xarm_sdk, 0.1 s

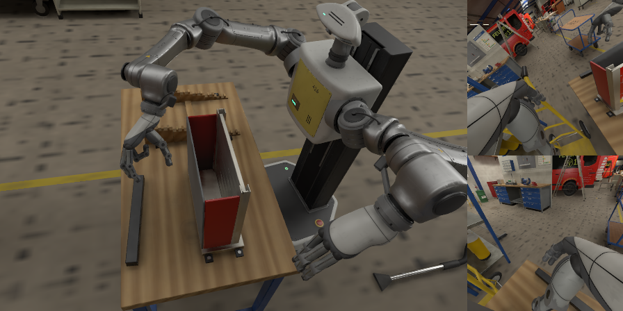R 728 196 300, -19 54 -82, 98 14 -14, 75, tips 11 5 134, 25 95 135, 7 97 135, -10 43 72. L 454 579 403, 0 0 -100, -100 0 0, 104, tips 9 10 133, 25 -112 135, 6 -113 135, -11 -113 131. Base. Camera 763 726 970, -30 -58 -76, -93 36 9
right.set_servo_cartesian([728.2, 195.9, 299.5, -170.5, -33.7, 92.9])
right.set_gripper_position(612)
right.move_thumb(11.2, 5.3, 133.8)
right.move_index(25.4, 95.5, 135.4)
right.move_middle(6.7, 96.9, 135.1)
right.move_ring(-10.5, 43.0, 71.6)
left.set_servo_cartesian([454.2, 579.0, 403.2, 179.9, 0.0, -90.0])
left.set_gripper_position(850)
left.move_thumb(8.8, 10.0, 133.1)
left.move_index(24.9, -112.5, 134.8)
left.move_middle(6.5, -112.6, 135.3)
left.move_ring(-11.3, -113.2, 131.3)
base.move(0.0, 0.0, 0.0)

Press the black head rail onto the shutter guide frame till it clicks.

right.set_servo_cartesian([761.0, 169.2, 268.3, -170.4, -33.6, 89.9])
right.set_gripper_position(550)
right.move_thumb(11.2, 13.3, 133.8)
right.move_index(25.5, 92.5, 135.4)
right.move_middle(6.7, 91.9, 135.1)
right.move_ring(-10.5, 44.1, 69.6)
left.set_servo_cartesian([454.1, 579.0, 403.3, 180.0, 0.0, -90.0])
base.move(0.0, 0.1, 0.0)
